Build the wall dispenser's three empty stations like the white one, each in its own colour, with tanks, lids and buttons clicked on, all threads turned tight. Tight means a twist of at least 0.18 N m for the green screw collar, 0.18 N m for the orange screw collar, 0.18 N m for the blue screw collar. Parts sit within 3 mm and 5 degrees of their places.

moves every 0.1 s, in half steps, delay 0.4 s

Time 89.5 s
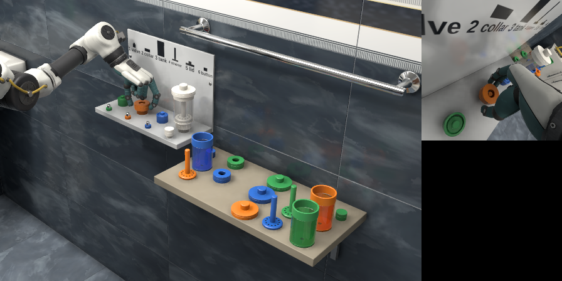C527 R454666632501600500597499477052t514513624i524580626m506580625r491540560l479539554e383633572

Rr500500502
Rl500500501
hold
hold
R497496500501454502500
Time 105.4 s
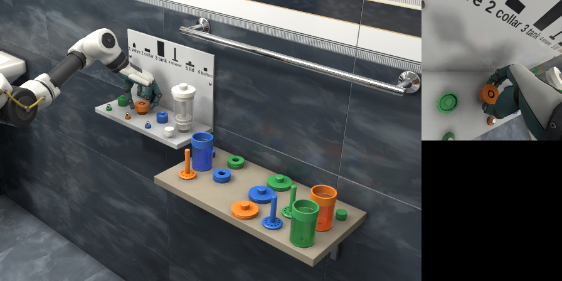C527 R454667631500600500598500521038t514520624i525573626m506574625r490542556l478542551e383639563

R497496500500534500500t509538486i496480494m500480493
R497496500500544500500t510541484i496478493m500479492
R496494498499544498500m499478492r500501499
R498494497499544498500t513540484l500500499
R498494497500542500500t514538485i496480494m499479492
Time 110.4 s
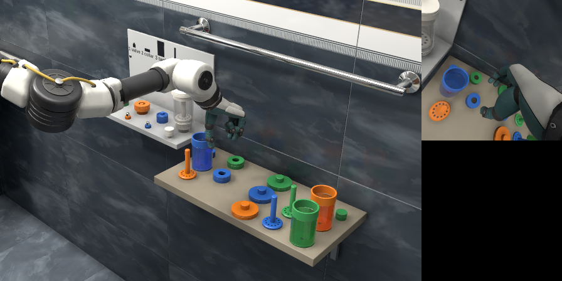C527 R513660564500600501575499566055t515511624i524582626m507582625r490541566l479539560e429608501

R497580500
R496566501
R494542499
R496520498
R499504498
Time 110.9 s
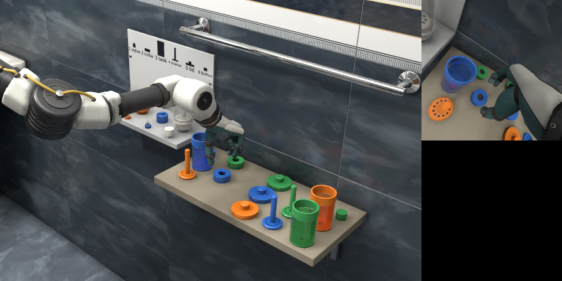C527 R513674563500600500575500566055t515511624i524582626m507582625r490541566l479539560e426616508

R497498500
hold
Rt500510500i500490500m500495500
hold
R496496498t500505500i500494500m500495500
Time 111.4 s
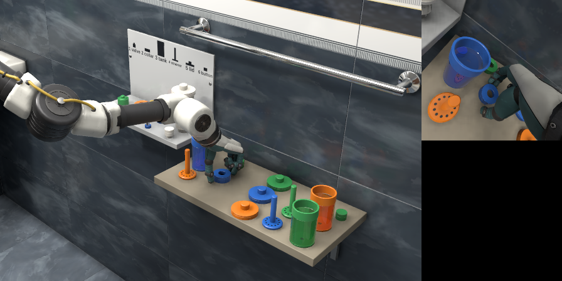C527 R514685564500600499575500567055t515511624i524582626m507582625r490541566l479539560e424620514

Rt500504500i500497500m500495500
Rt500498500i499498500m500495500
Rt501503499i499496499m500499499l500500499
Rt501509499i499494499m500498499r500500498l500500498
Rt502516497i499493498m500496498r500500497l501500497
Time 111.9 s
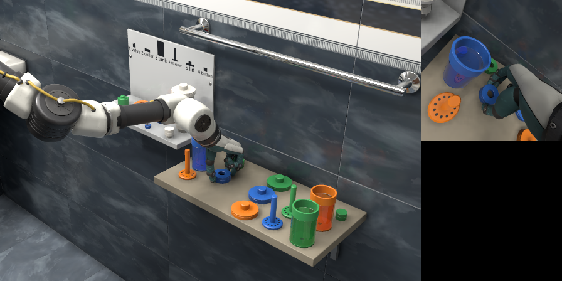C527 R513685564500600499575500566042t515518624i524574626m507577625r490541566l479539560e424620514

hold
Rt501515497i499491498m499494499r500500497l501500497
Rr500500497
Rl500500498
Rr500500497l500500498
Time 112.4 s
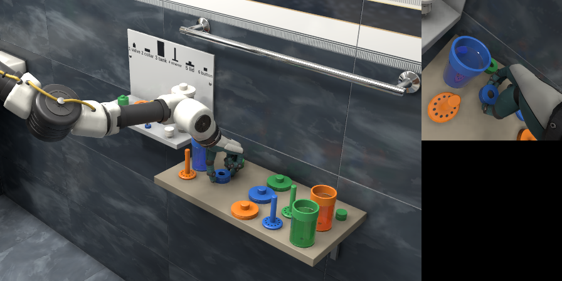C527 R513685563500600499575500566039t515520624i524573625m507574625r490540564l479539558e424620514

hold
Rr500501497l500501498
hold
R496494501
Rt500514498r500501498l500501498
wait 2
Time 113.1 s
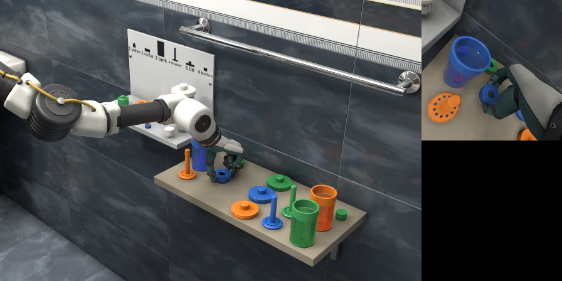C527 R513685563500600499575500566038t515520624i524573625m506574625r490541558l479540553e424620514

Rr499502499l500501499
R494494499
R496476501
R497454500
R499430498
R496420498
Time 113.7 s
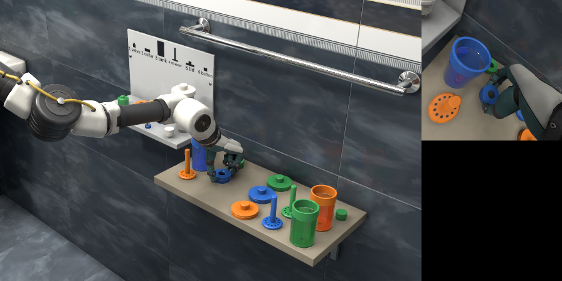C527 R513685564500600499575500566039t514520624i524573625m506574625r490542556l478541551e424620514

R496424498
R494438499
R496462501
hold
R497496500
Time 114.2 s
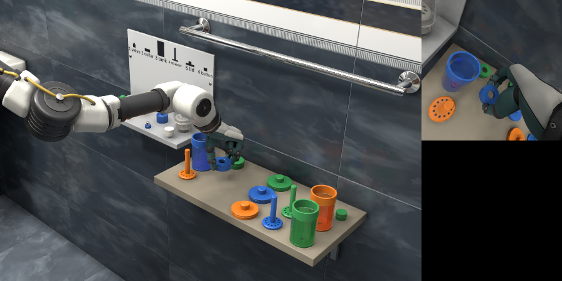C527 R513674564500600499575500566039t514520624i524573625m506574625r490543555l478542551e426616507

hold
hold
R494472499
R490448503500498500500
R473440511500492500500
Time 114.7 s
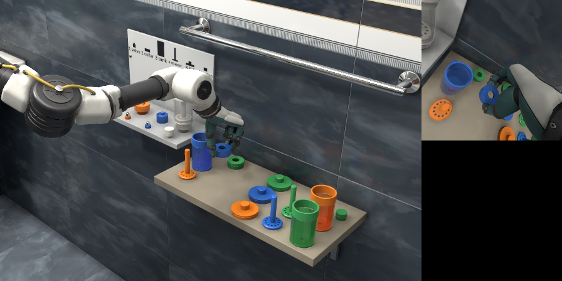C527 R513666564500600499575500566039t514520624i524573625m506574625r490543555l478542551e427612504

R451454522500486500500
R427478536498478501500
R408498545498472501500
R399510550498468501500
R399512550498468501500
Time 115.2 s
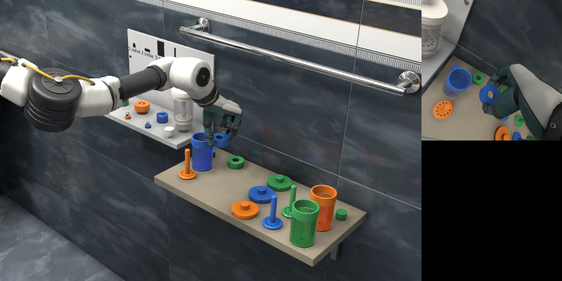C527 R510658565500600499573500569039t514520624i524573625m506574625r490543555l478542551e429606499

R397510549500468500500
R398506548500468500500
R397502546500468500500
R396498545500470503500
R396496545500470503500
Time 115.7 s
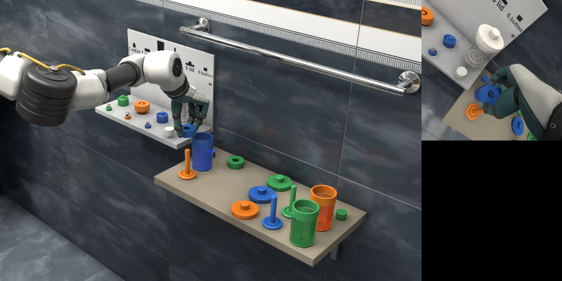C527 R490658575500600498556502583039t514520624i524573625m506574625r490543555l478542551e429600492

R404492549500470500500t502514497
R431492555500472500500
R463494564500476500500
R504496575500482500500
R536496580500486500500
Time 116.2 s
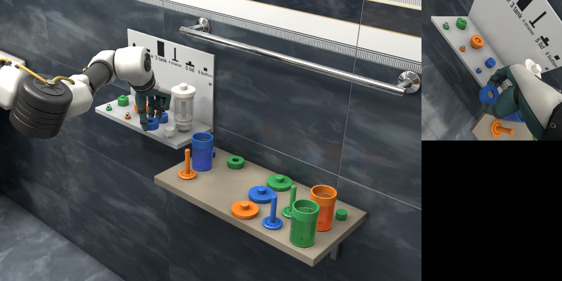C527 R463659588501600498529502596039t514520624i524573625m506574625r490543555l478542551e426606491

R556498586500488500500
R559502583500488500500
R547506565500490500500
R533508543
R515506516500498497500
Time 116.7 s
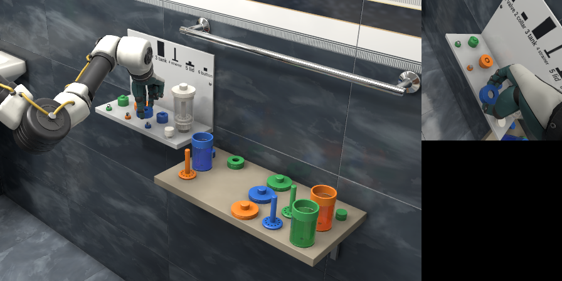C527 R461659605501600498513502599038t514520624i524573625m506574625r490543555l478542551e417628513

R505500504
hold
hold
hold
hold
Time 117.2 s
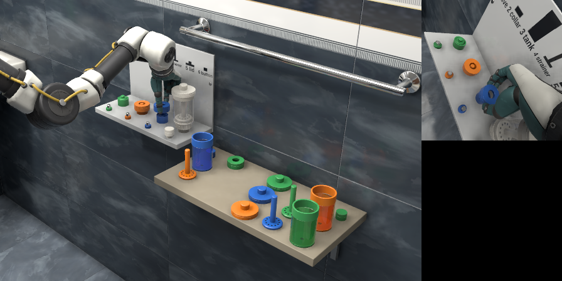C527 R470661617500600498506502600038t514520624i524573625m506574625r490543555l478542551e416628538

hold
hold
R499496498
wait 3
R496504498
R496514498
R496520498
R497518500
hold
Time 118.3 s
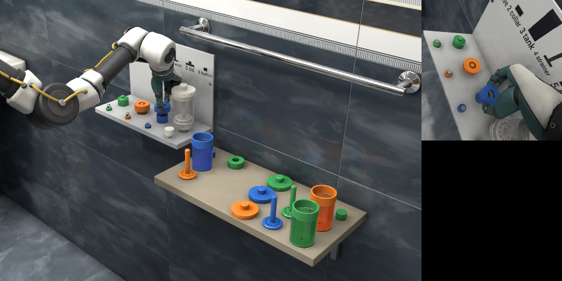C527 R470661617501600498507502600038t514520624i524573625m506574625r490543555l478542551e416628538

R497502500
hold
hold
R497498500500540500500t501511498i500494499m500496499
R497498500500576500500t500504500i500498500m500499500
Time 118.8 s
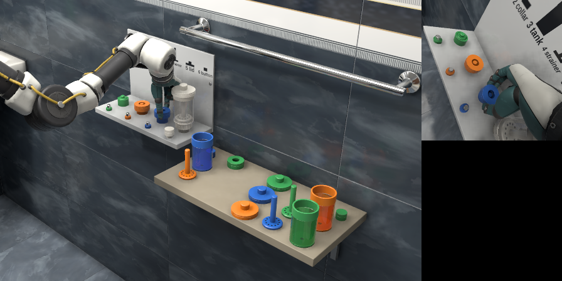C527 R470665617501600498507502600039t514520624i524573625m506574625r490543555l478542551e415629538

R497498500501570502500t500499500i500501500m500501500
R497498500500532500500t500497500i499503500m500503500
R496498498497478492500t501495500i500505500m500505500
R496496498497430482500t501495500i500506500m500506500r500498504l501498504
R495494496499402476500t501497500m500503500l500499503
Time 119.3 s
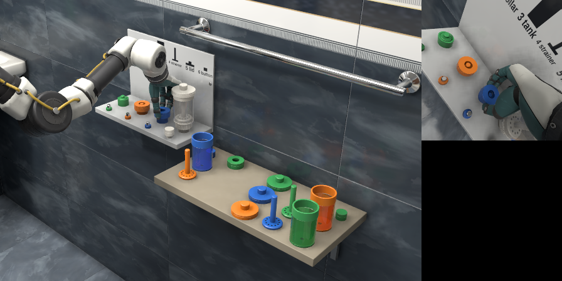C527 R470665617500600498536502593040t513519624i524573625m506574625r490543555l478542551e412632537

R495494496502394476500t501505500i500496500m500497500r500497510l501498509
R495494494506394475500i500495500
R496492495511398479500t501506500i500495500m500496500l501499505
R496494495511424484500t500504500i500497500m500496500
Rt500501500i500499500m501500500
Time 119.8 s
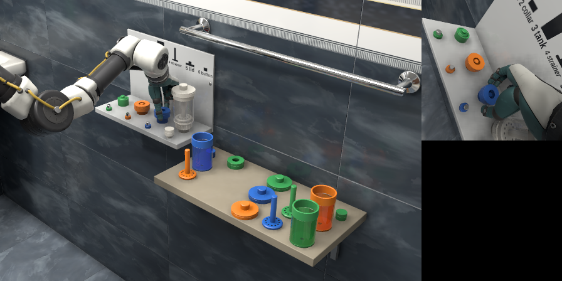C527 R470666617512599499497501600051t514514624i524579625m506580625r490541559l478540554e413632537

R497496500500518497500t500506499i499497500m500498500r500500499l500500499
R496496501499564498500t500512498i499494499m500496499r500500497l500500497
R494498502500592500500t500514497i499493498m500494498l501500497
R495496504500604500500i499492499r500500497
R496496505500608500500t501514498i499491499m500493499r500500497l501501498
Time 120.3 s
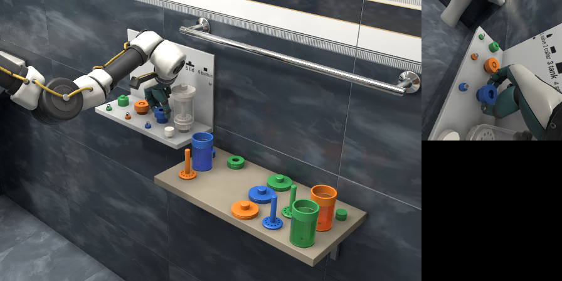C527 R470665617521597516441500581041t516518625i524575626m506575625r490540566l479539560e418625539

R498496507500610497500l501501498
R499496506500610497500m500493499r500500497l500500498
R501496504499614498500t502514497r500501497l500500498
R501498504497620500500t502512498i499493499m500495499r500500498
R502498503497622500500t501505499i500497499m500498499r500501500
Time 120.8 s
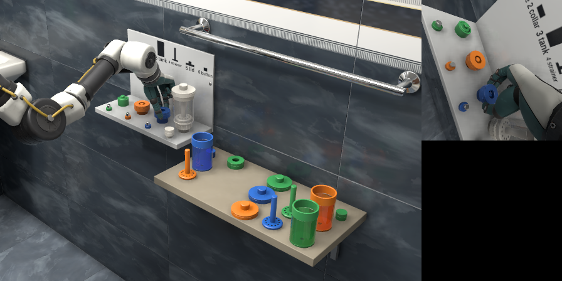C527 R470665617525597495518500598039t514520624i524574626m506575625r490540562l479540556e408636535

R502496503499620498500t500499500i500501500m500501500r500500502l501500501
R500496500498586497500t500497500i500503500m500503500
Rt500496500i500505500m500505500
R495496496497472500500t500495500i499506500m500506500r500500502l500500502
R495496496498418501500t500496500m500503500l500499502
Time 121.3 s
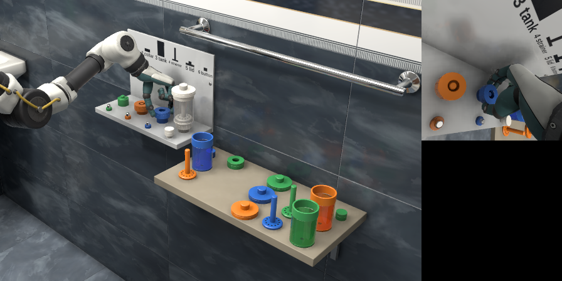C527 R470665618509597477592501538040t515519624i524574625m506575625r490540559l479540554e394637556

R492496493500388500500i500502500r500501503l500499503
R494496495502378499500t501500500r500500502
R494496495502378499500r500500502l500500502
R495496496500384500500r500500502l500500502
R495494496501390502500r500500502
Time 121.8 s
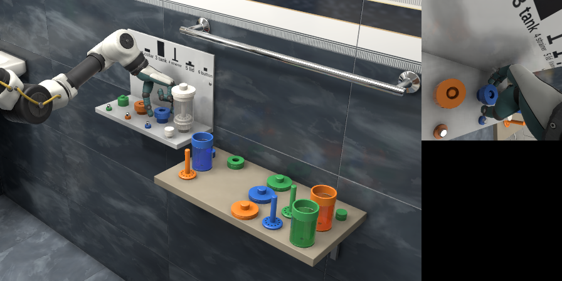C527 R470666617511596476590501545052t514514625i524580626m506581625r490540562l479539556e394636560

R496494495501390502500
R498496494501392502500t500505500i500495500m500495500
R501496494501394502500
R502494496501402502500t500505500i500495500m500495500
R500492497501434502500t500504500i500495500m500495500
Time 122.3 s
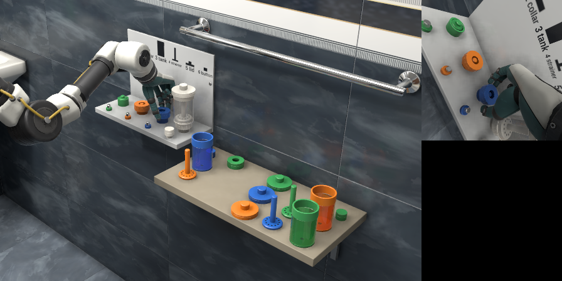C527 R470665617526596496512501599051t515514624i524580626m506580625r490540566l478539559e405638537

R497492500501474502500i499498500m500498500
R494496499501528502500t500509498i499495499m500497499r500500498l501501498
R494496499500570500500t501515497i499494498m500495498r500500497
R494496502500596500500i499494499l501500497
R494496505500604500500t503514497i499491498m500492498r500500497l500500497
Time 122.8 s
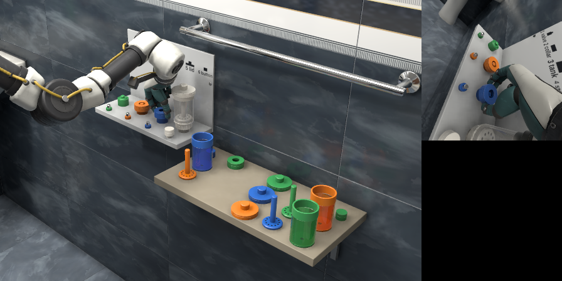C527 R471665617522596515442501581041t515518625i524575626m506574625r490540566l478539560e418626538

R495496506500608500500t503513498i499491499r500500497
R496496505502610499500l500500498
R496494505502614499500r500500497l501501498
R499496506499618498500
R499496506499620498500t502511498i499494499m500495499l500500499
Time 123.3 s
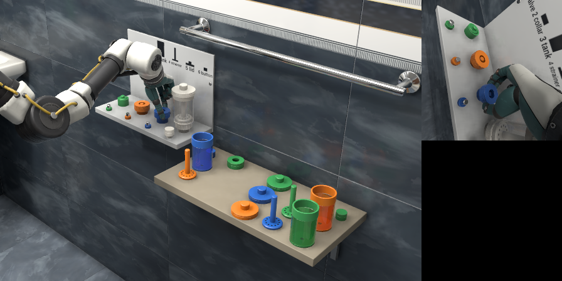C527 R470666617526597499502501600038t514521624i524574625m506574625r490540562l479540556e411634534

R501496504499622498500t500504500i500498500m500499500r500500501
R501496504499616498500t500499500i500501500m500501500l500499501
R500494503499576498500t500497500i500504500m500503500
R498494501499534498500t501496500i500506500m500505500l500500501
Rt501495500m500506500r500500502l500500502
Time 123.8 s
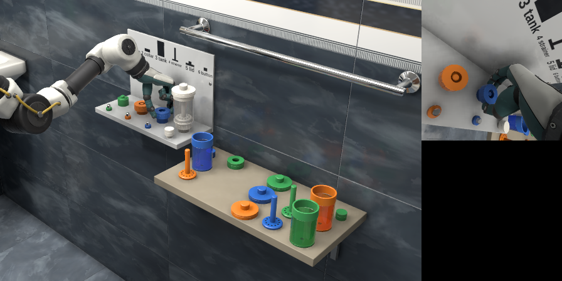C527 R470666617513597478585501553039t514520624i524574625m506573625r490540559l479540554e396639552

R496494498m500504500r500501503l500499502
Rt501498500r500501503l501499503
Rr499500503
R497498500500476500500
R496498498500432500500r500500502l500500501
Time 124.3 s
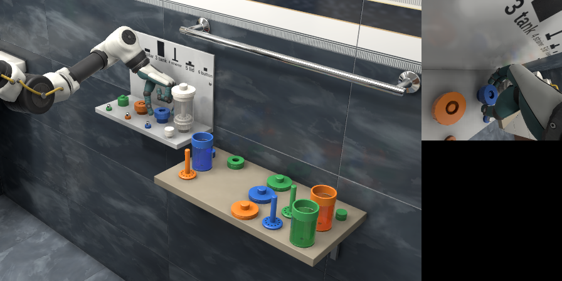C527 R470666618503597474599500512050t514514625i524580626m506579625r491540561l478540555e394632566

R494496495500396500500l500500501
R492494493500380500500r500500501
R494494495502380499500l500501501
R494496495502382499500
R495496496502386499500
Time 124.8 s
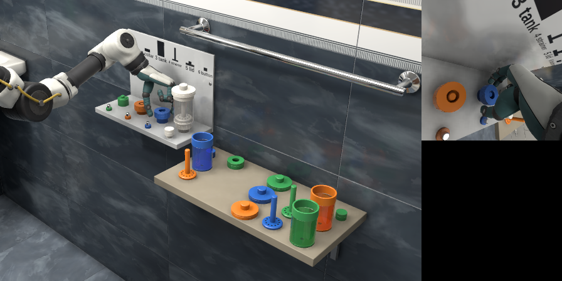C527 R470666618507597475595501531052t515513625i524580626m506580625r490540565l479539558e394635561

R496496495501390502500
R498494494501392502500t500505500i500495500m500495500
R500494493501394502500
R501494494501398502500t500505500i500495500m500495500
R499494496501422502500t500505500i500495500m500495500
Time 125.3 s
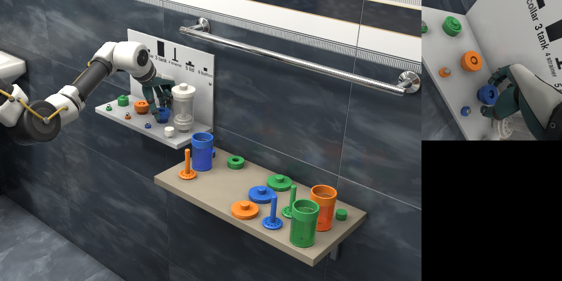C527 R470666617526596495517501599052t515513625i524580626m506580625r490540566l479539559e404638538

R499494498501458502500t500501500i500499500m500499500
R497494500501512502500t500505499i500498499m500498499r500500499l500500499
R496494501500560500500t500511498i499496499m500497499r500500497l500500497
R494496502500592500500t500514497i499493499m500494498l501500497
R494496505502602499500r500500497
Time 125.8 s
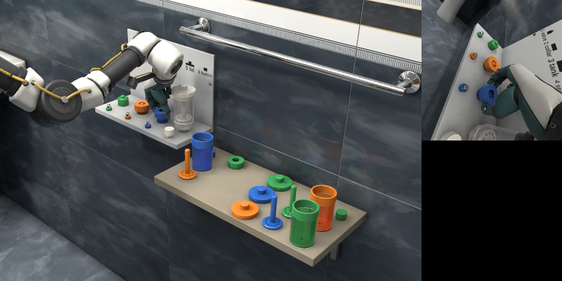C527 R470666617522596515442501582041t515518625i524575626m506574625r490540566l479539559e418626538

R495496506502606499500t501513498i499491499m500492498r500500497l501501498
R496496505502608499500t502513498l501501498
R499496506500610500500r500500497l500500498
R499496506499614498500i499493499r500500497l500500498
R501496504499620498500t502513498m499494499
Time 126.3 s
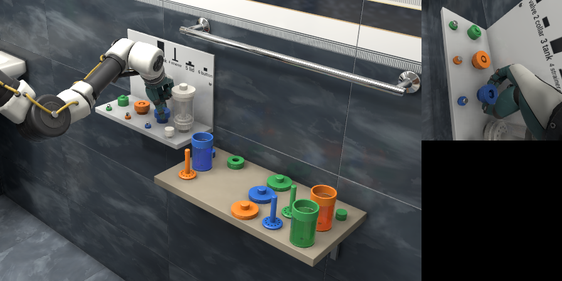C527 R470666617526597500497500600039t514520624i524574625m506575625r490540563l479539556e412633534

R501496504499624498500t501506499i500497499m500497499r500501500
R502496503497622500500t499500500i500501500m500501500r500500502l501500501
R500494503496588498500t500498500i500503500m500503500
R497494500498542497500t500496500i500505500m500505500
R495496496499480498500t501495500i500506500m500506500r500500502l500500502
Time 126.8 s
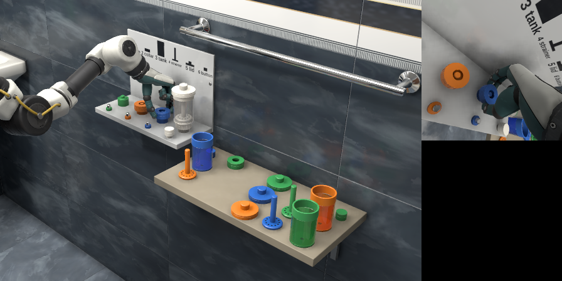C527 R470666617514597480581500558039t515519624i524573625m506574625r490540559l479540553e396639550

R494496495500424500500i500504500m500503500r500500503l500500503
R494496495500390500500t501498500r500501503
R494496495500378500500r500500502
R494496495500380500500r500500502l500500502
R495496496500384500500
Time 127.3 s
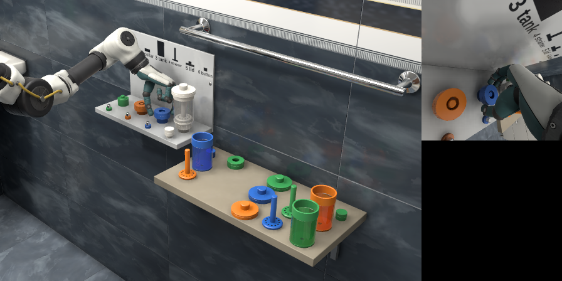C527 R470666618506597475597500525050t515514624i524579625m506580625r490540562l479540555e393633564

R495494496501386502500r500500502
R496494495501390502500l500499501
R498496494501394502500t500505500i500495500m500496500
R501496494501396502500
R501494494501400502500t500505500i500495500m500496500
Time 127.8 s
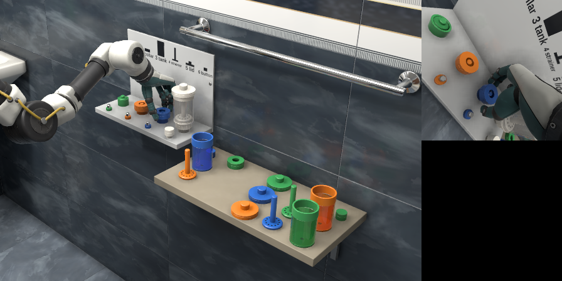C527 R470666617525596491531501595051t515513624i524580625m506580625r490540565l479540559e402639541

R500492497504428502500t500504500i500495500m500496500
Rt499500500i500499500m500500501
R497494500500524500500t500505499i499497499m500498499r500500499l500500499
R496496501498568501500t500511498i499495499m500496499r500500497l501500497
R491496502500594500500t501514497i499493498m500494498
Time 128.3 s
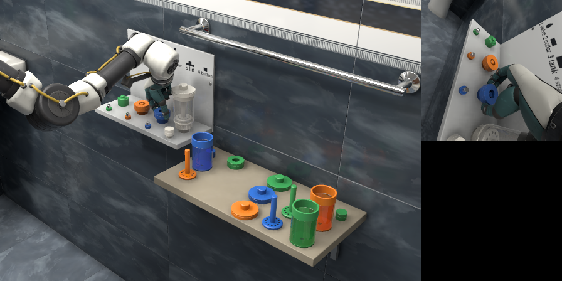C527 R470666617524596511453502588043t515518624i524576625m506576625r490540566l478539559e416628537

R494496505500602500500t502512498i499493499m500495499r500500497
R495496506502606499500t503513498i499491499m500493499r500500497l501501497
R496496505502610499500
R496496505500612500500r500500497
R499496506499618498500r500500497l500500498
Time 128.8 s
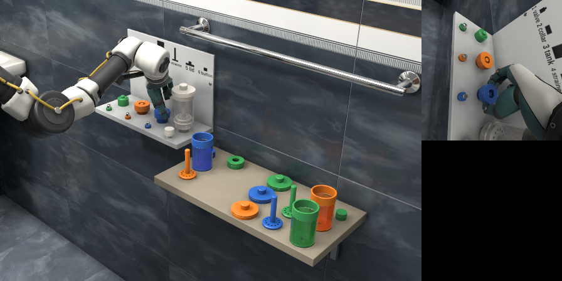C527 R470666617525597506474501597039t514520624i524575625m506574625r490540564l479539557e414631534

R499496506499622498500t502511498i499493499m500495498
R501496504499622498500t501504500i500498500m500498500r500500501l500500499
R501496504499618498500t500499500i500501500m500501500l500500501
R500494503499582498500t500497500i500503500m500503500
R498494501499538498500t500496500i500506500m500505500
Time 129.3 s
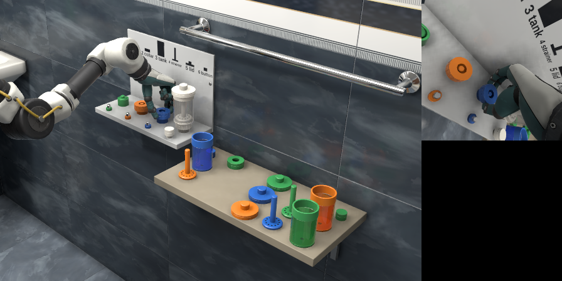C527 R470666617518597482570500571039t514520624i524574625m506573625r491540559l479540554e398640546

Rt501495500m500506500r500500502l500500502
R496496498i500503500m500504500l500500503
Rt501498500
Rr499500502l500500503
R497496500498494501500
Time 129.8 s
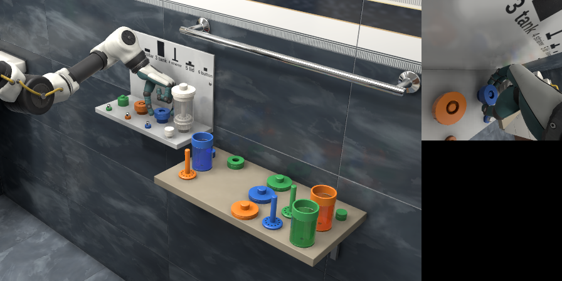C527 R470666618503597475599500512047t514516624i524578626m506577625r491540561l479540554e394632566

R497496500498458501500r500500502
R495496496500414500500r500500502
R492496493502388499500r500500502l500499501
R492496493502378499500
R495496494502380499500
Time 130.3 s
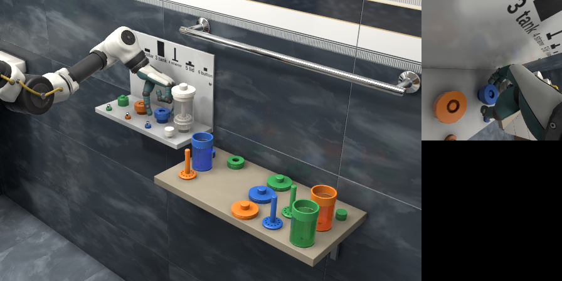C527 R470666618503597474599501515052t515513624i524580626m506580625r490540564l479540558e394632566

R496496495500384500500
R496494495501388502500
R496494495501390502500
R498496494501394502500t500505500i500495500m500495500
R499496496501396502500
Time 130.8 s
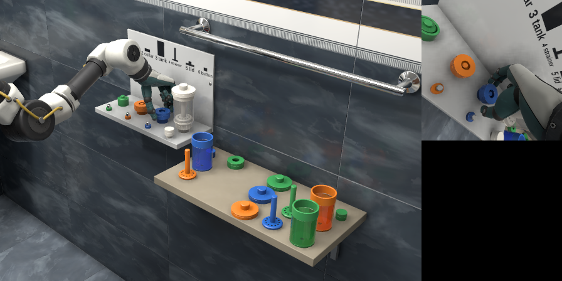C527 R470666617522596485554501584052t515513624i524580626m506580625r490540566l478539559e399640544

R499494496501404502500t500505500i500495500m500495500
R498492497502436503500t500504500i500495500m500495500
R499494498501478502500t500499500i500499500m500499500
R497496500500534500500t500505499i500498499m500498499r500500499
R496496501500574500500t500511498i499496499m500496499r500500497l501500497
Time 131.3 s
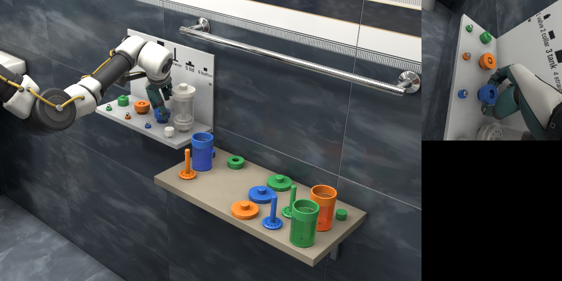C527 R470666617525596510458501591044t515517624i524576626m506576625r490540566l478539559e415630535

R494496502500598500500t501515497i499493498m500494498
R495496504502604499500t501513498i499493499r500500497
R496496505502606499500t501513498i499491499m500492498r500500497l501501497
R498494507500608500500
R499496506499612498500r500500497
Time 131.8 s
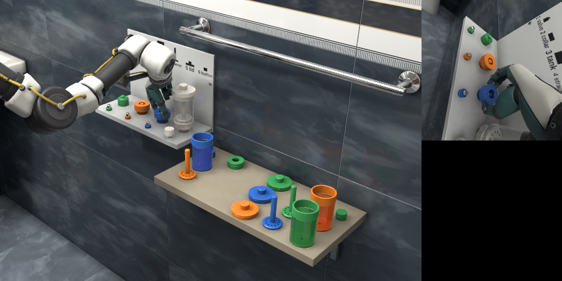C527 R470666617525597507470501595040t515520624i524574625m506575625r490540564l479539558e416629535

R501496504499616498500t502513498r500501497l500500498
R501496504499620498500t501510499i499495499m500495499r500500498
R502496503499624498500t500503500i500499500m500499500r500500501l500500501
R501496502496612498500t500499500i500502500m500502500
R498494501496572498500t500497500i500504500m500504500
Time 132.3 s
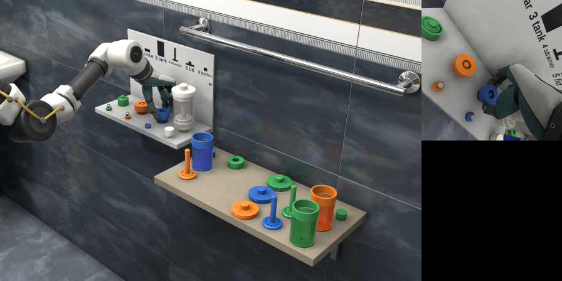C527 R470666617520597485558500582039t514520624i524573625m507574625r490540560l479540554e400640543

R497494500499518498500t500495500i500506500m500505500r500500501
R495496496500456500500t501496500m500505500r500500502l500500502
R494496495500408500500m500502500
R492496493500382500500r500500502
R494496495500378500500r500500502l500500502
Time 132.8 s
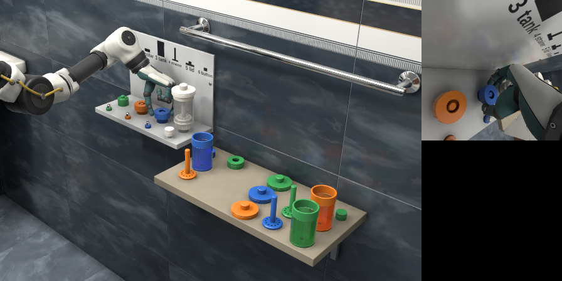C527 R470666618503597474599500514043t514518624i524575625m507576625r490540561l479540555e394632565

R494496495502382499500r500500502
R495496496502384499500r500500502l500500502
R496494495501388502500r500500502
R498494497501392502500t500501500i500499500m500499500l500499501
R499494496501392502500t500505500i500495500m500495500
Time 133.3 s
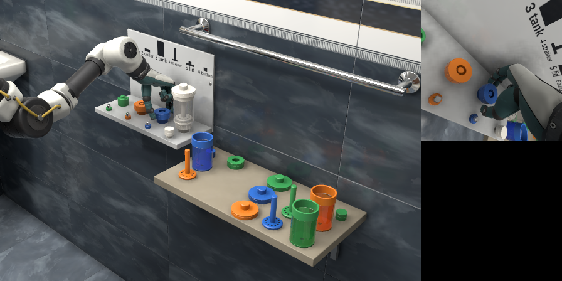C527 R470666617521596484559501580051t515514624i524580625m507580625r490540564l479540557e397640548

R501496494501396502500
R501494494501408502500t500505500i500495500m500495500
R498494497502442503500t500504500i500496500m500496500
R496494498501488502500i500498500m500499500
R496494501500542500500t500508499i499496499m500497499r500501498l501501498
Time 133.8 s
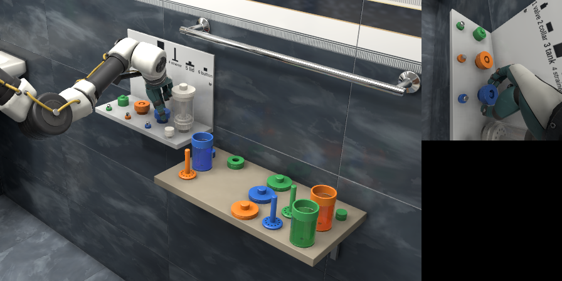C527 R470666617526596506471501596046t515516624i524577626m507577625r490540566l478539559e413632534

R496494501500582500500t501514497i499494498m500495498r500500497
R494496502502600499500i499493498l501501497
R494496505502606499500t503514497i499491499m499492498r500500497
R495494506502608499500i499490499r500500497l500500498
R498494507500610500500l500500498
